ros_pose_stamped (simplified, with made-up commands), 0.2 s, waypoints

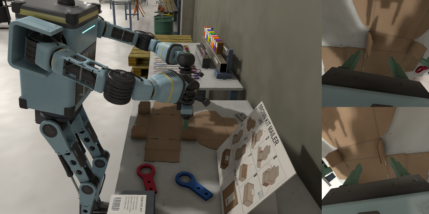R 559 -107 110, 0 27 -96, 0 -96 -27, 80. L 554 120 110, 0 -27 -96, 1 -96 27, 80. Base. Camera 522 -1150 725, -7 88 -47, 100 8 1
right_pose: {position: {x: 0.5591, y: -0.1066, z: 0.1098}, orientation: {x: -0.990, y: -0.001, z: -0.002, w: 0.138}}
right_gripper: {position: 0.0801}
left_pose: {position: {x: 0.5538, y: 0.1200, z: 0.1096}, orientation: {x: 0.991, y: 0.004, z: 0.002, w: 0.137}}
left_gripper: {position: 0.0802}
base: {forward: 0.0000, left: 0.0000, turn_left: 0.000}

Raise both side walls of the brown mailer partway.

right_pose: {position: {x: 0.5365, y: -0.1528, z: 0.1051}, orientation: {x: -0.997, y: -0.001, z: 0.000, w: 0.082}}
left_pose: {position: {x: 0.5290, y: 0.1658, z: 0.1049}, orientation: {x: 0.996, y: 0.004, z: 0.001, w: 0.084}}
base: {forward: 0.0000, left: -0.0001, turn_left: 0.000}
